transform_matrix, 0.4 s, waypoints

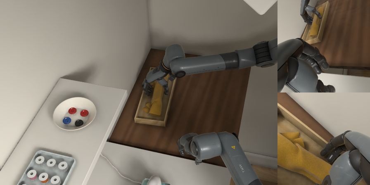R 675 -199 31, -13 -1 -99, 99 9 -13, 60, tips 17 9 123, 27 86 125, 6 84 125, -16 84 121. L 437 150 120, 0 0 -100, -62 79 0, 34, tips 17 -21 124, 26 -72 125, 6 -72 124, -15 -72 121. Base. Camera 289 951 1275, 27 -65 -71, -95 -31 -8
right matrix: -0.094 0.988 -0.126 0.675 0.996 0.093 -0.010 -0.199 0.002 -0.126 -0.992 0.031; gripper: 0.060; thumb: 0.017 0.009 0.123; index: 0.027 0.086 0.125; middle: 0.006 0.084 0.125; ring: -0.016 0.084 0.121
left matrix: -0.788 -0.616 -0.004 0.437 -0.616 0.788 -0.003 0.150 0.005 0.000 -1.000 0.120; gripper: 0.034; thumb: 0.017 -0.021 0.124; index: 0.026 -0.072 0.125; middle: 0.006 -0.072 0.124; ring: -0.015 -0.072 0.121
base: 0.000 0.000 0.000

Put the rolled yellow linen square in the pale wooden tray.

right matrix: -0.094 0.988 -0.125 0.675 0.996 0.093 -0.010 -0.199 0.002 -0.126 -0.992 0.071; gripper: 0.059; index: 0.027 0.084 0.125; middle: 0.006 0.085 0.125
left matrix: -0.788 -0.616 -0.004 0.437 -0.616 0.788 -0.003 0.149 0.005 0.000 -1.000 0.120; thumb: 0.017 -0.022 0.124; index: 0.026 -0.072 0.126; middle: 0.006 -0.073 0.125
